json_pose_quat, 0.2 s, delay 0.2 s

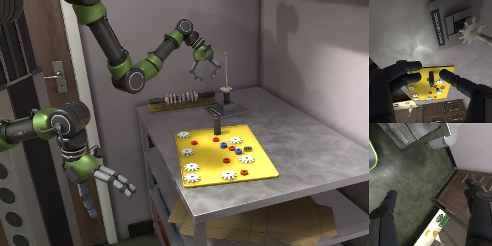R 304 -238 904, 57 -6 -82, 82 -7 57, 126, tips 0 -75 146, 12 74 147, -12 74 147. L 412 577 974, 12 -21 -97, 98 20 8, 29, tips 0 24 129, 12 -23 131, -12 -23 131. Base. Camera 699 -939 1435, -24 89 -39, 97 22 -7
{"right": {"position": [0.304, -0.238, 0.904], "rotation": [0.223, 0.705, 0.643, 0.200], "gripper": 0.126, "thumb": [0.000, -0.075, 0.146], "index": [0.012, 0.074, 0.147], "middle": [-0.012, 0.074, 0.147]}, "left": {"position": [0.412, 0.577, 0.974], "rotation": [0.113, 0.630, 0.767, -0.043], "gripper": 0.029, "thumb": [0.000, 0.024, 0.129], "index": [0.012, -0.023, 0.131], "middle": [-0.012, -0.023, 0.131]}, "base": [0.000, 0.000, 0.000]}

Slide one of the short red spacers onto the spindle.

{"right": {"rotation": [0.223, 0.704, 0.643, 0.201]}, "left": {"position": [0.438, 0.463, 0.951], "rotation": [0.092, 0.658, 0.747, -0.009], "thumb": [0.000, 0.024, 0.130]}}
